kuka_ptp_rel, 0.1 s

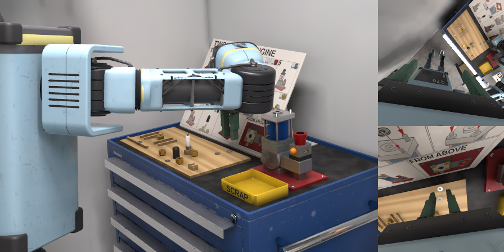R joints 88 63 -78 97 -95 92 -112, 463 -388 60, 0 1 -100, -56 -83 -1, 26. L joints 163 -2 -117 58 -25 106 -126, 361 -10 478, 0 0 -100, 0 -100 0, 110. Torso joints 506. Base. Camera -997 -889 558, 88 37 -29, 37 -93 -6

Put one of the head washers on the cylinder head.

R: PTP_REL {A1 -0.46, A2 -0.20, A3 -0.16, A4 -0.30, A5 -0.32, A6 -0.54, A7 -0.09}
